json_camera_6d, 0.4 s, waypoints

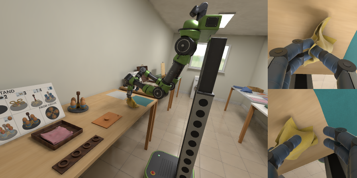R 7 9 1451, -17 94 28, 77 -5 64, 37, tips 0 -28 145, 12 26 147, -12 27 147. L -45 83 1351, -12 92 38, 39 -31 87, 0, tips 0 5 145, 12 -6 147, -12 -4 148. Base. Camera 1381, 11 -96 -26
{"right": {"position": [0.007, 0.009, 1.451], "rotation": [-0.615, -0.327, 0.717, 0.770, -0.053, 0.636], "gripper": 0.037, "thumb": [0.000, -0.028, 0.145], "index": [0.012, 0.026, 0.147], "middle": [-0.012, 0.027, 0.147]}, "left": {"position": [-0.045, 0.083, 1.351], "rotation": [-0.915, -0.250, 0.316, 0.386, -0.314, 0.868], "gripper": 0.000, "thumb": [0.000, 0.005, 0.145], "index": [0.012, -0.006, 0.147], "middle": [-0.012, -0.004, 0.148]}, "base": [0.000, 0.000, 0.000]}

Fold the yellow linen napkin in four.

{"right": {"position": [-0.008, -0.028, 1.486], "rotation": [-0.520, -0.287, 0.805, 0.846, -0.043, 0.531], "gripper": 0.039, "thumb": [0.000, -0.028, 0.145], "index": [0.012, 0.027, 0.147], "middle": [-0.012, 0.027, 0.147]}, "left": {"position": [-0.017, 0.042, 1.332], "rotation": [-0.871, -0.428, 0.241, 0.366, -0.238, 0.900], "gripper": 0.000, "thumb": [0.000, -0.006, 0.140], "index": [0.012, 0.004, 0.143], "middle": [-0.012, 0.008, 0.143]}, "base": [0.000, 0.000, 0.000]}
